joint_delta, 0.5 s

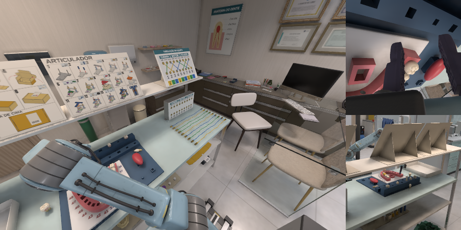R joints -42 49 -26 82 -23 64 -30, 620 200 106, 14 -39 -91, 62 -68 39, 37. Torso joints 509. Base. Camera 5 124 696, 61 -57 -56, -68 -73 0

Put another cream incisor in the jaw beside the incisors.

R614535619381427520126503 B500500500
